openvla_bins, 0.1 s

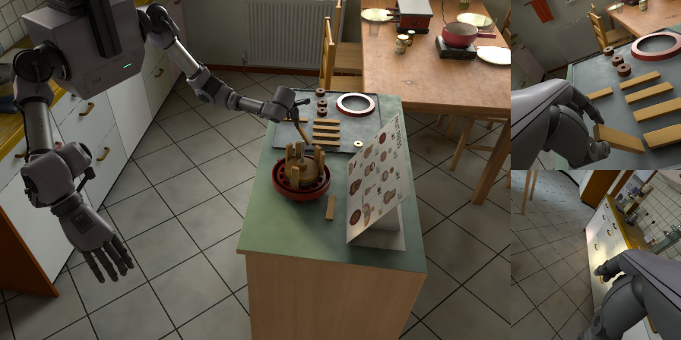R -326 188 915, 3 74 67, 78 40 -47, 96, tips 15 -12 123, 26 105 124, 5 106 125, -16 106 122, -40 102 103. L 172 -197 1717, 28 73 62, 2 64 -76, 12, tips 15 -26 124, 22 -64 126, 5 -43 71, -11 -40 63, -27 -38 57. Base. Camera 1929, -3 -74 -67

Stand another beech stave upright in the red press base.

128 128 128 128 128 128 255 128 128 128 128 128 128 128 128 128 128 128 128 128 128 128 136 125 123 128 128 128 0 128 128 128 128 128 128 128 128 128 128 128 128 128 128 128 128 128 128
